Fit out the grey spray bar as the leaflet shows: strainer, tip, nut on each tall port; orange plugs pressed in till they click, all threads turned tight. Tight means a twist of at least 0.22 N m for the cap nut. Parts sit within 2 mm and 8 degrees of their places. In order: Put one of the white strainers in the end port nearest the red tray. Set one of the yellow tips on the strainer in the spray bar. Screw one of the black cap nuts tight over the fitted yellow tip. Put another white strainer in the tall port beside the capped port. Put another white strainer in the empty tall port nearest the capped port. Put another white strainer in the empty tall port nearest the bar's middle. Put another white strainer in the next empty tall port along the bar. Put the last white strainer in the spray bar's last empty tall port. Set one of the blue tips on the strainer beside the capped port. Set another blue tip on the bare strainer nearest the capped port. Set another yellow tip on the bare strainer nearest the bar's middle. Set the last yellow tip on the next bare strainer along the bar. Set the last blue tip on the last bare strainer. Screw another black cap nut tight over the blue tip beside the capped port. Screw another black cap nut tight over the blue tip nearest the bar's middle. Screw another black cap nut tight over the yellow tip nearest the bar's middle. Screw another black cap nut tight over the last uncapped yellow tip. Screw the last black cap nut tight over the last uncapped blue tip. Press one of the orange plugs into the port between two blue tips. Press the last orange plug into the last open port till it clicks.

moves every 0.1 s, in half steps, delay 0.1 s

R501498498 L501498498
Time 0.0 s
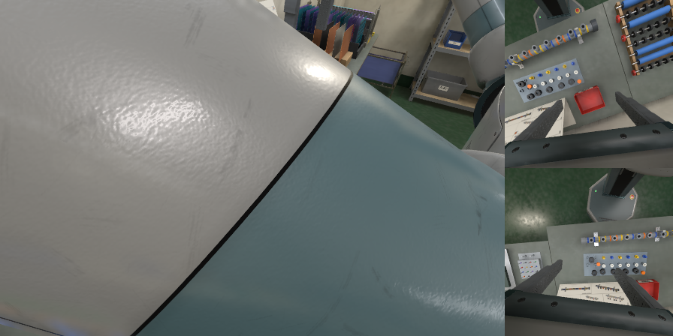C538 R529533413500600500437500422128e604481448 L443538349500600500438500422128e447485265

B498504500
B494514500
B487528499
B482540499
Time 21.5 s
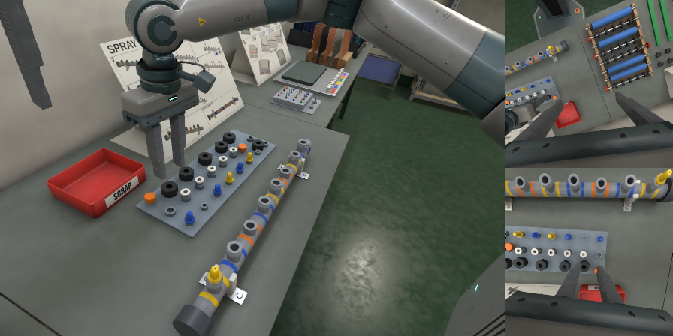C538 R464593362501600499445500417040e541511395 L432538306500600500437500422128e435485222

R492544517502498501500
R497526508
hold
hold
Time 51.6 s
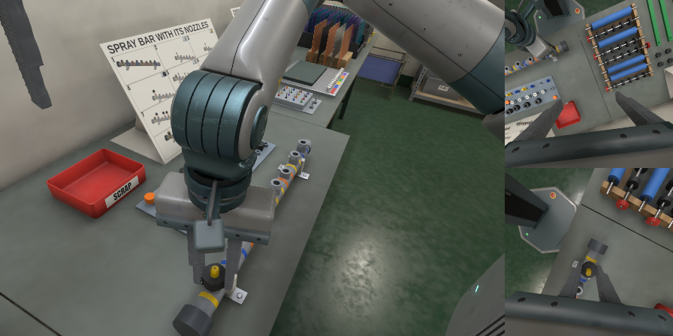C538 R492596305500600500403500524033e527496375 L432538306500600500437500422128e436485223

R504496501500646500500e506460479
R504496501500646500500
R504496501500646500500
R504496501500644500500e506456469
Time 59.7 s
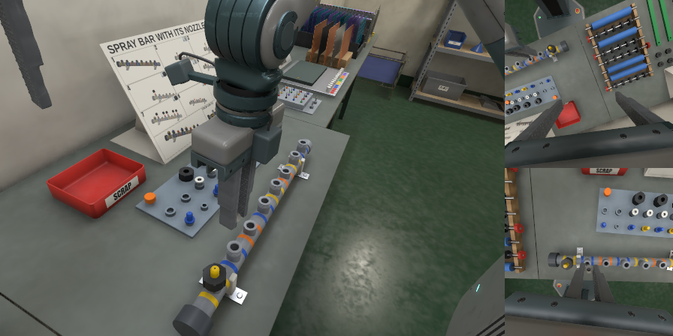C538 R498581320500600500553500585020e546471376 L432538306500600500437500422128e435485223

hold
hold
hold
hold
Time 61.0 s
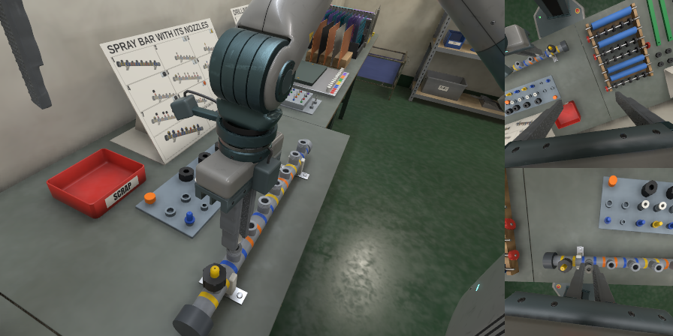C538 R499591319500600500553500585020e541475375 L432538306500600500437500422128e435485223

R502518501
R503514500
R503510500
hold
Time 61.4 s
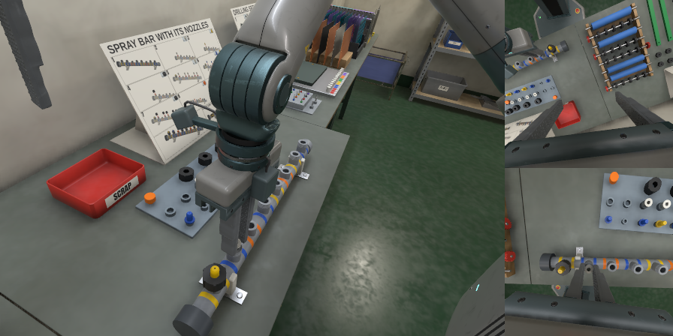C538 R499594319500600500553500584020e540477375 L432538306500600500437500422128e435485223

hold
hold
R503500500500500500510
hold
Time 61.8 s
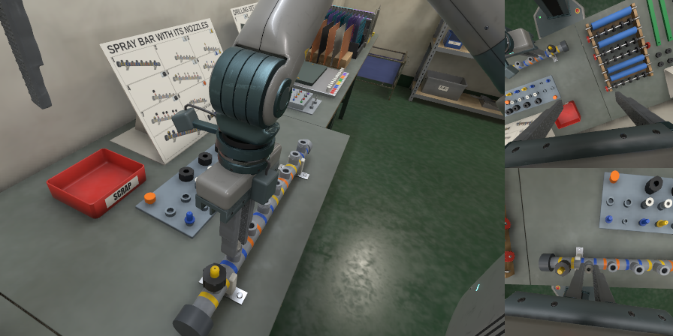C538 R499595319500600500553500585020e539478375 L432538306500600500437500422128e435485223

hold
hold
R503496500
R503484500
R502470501
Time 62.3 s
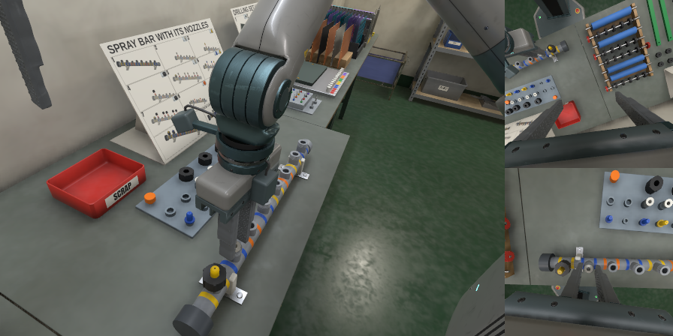C538 R499595319500600500553500585030e539478375 L432538306500600500437500422128e435485223

R497452510
R492438524
R482432549
R473432575500500500504
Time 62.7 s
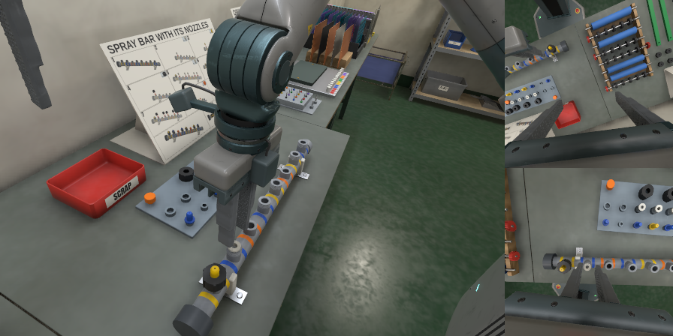C538 R498587321500600500553500584030e543475376 L432538306500600500437500422128e435485223

R462448602e551510552
R456466620e544524554
R451490631e532538554
R449512632e518550552
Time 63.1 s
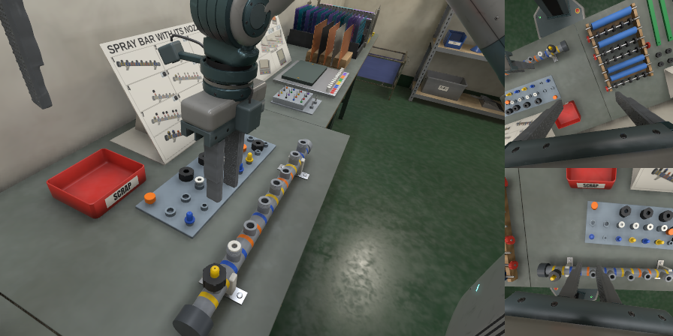C538 R491579338500600500553500585034e552476384 L432538306500600500437500422128e435485223

R451534631e506560548
R451552626e498566542
R457566613e489568534
R464572596
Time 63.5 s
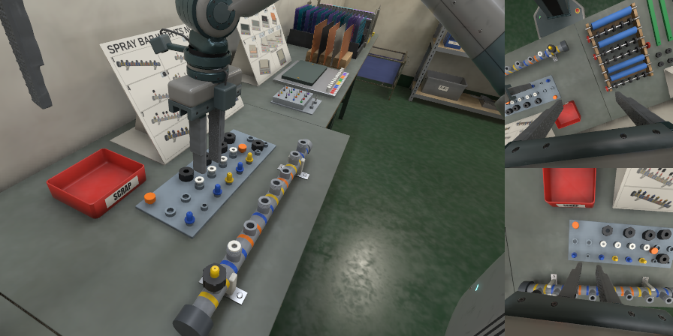C538 R482585359500600499553500585034e554484392 L432538306500600500437500422128e435485223

R473572575
R480568553
R487558533
R494544518
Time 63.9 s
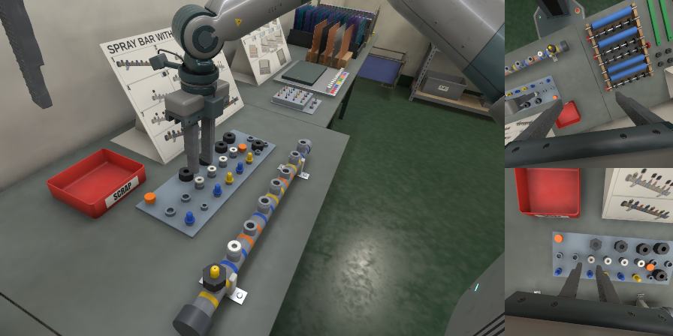C538 R477598372500600500553500585034e551496397 L432538306500600500437500422128e435485222

R500526507
R500512503
hold
hold
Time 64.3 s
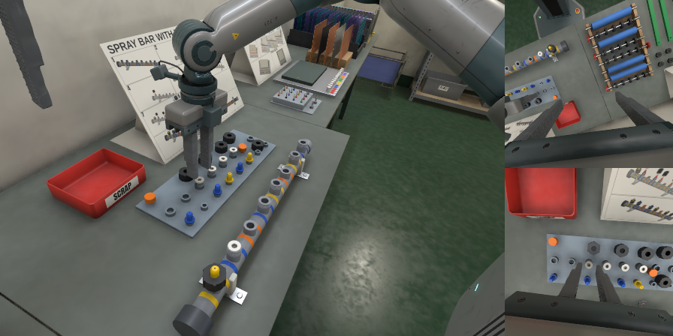C538 R477601373500600500553500585034e551498398 L432538306500600500437500422128e435485222

hold
R503506500
R503516500
R503524500
R501526498
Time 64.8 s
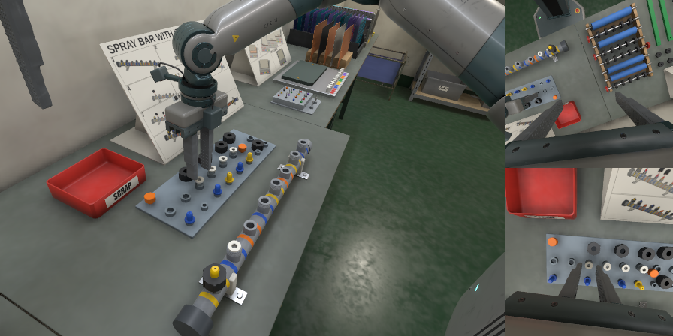C538 R477602373500600500553500584034e550499398 L432538306500600500437500422128e435485222

R501522498
R501520498
R503514500
R503510500
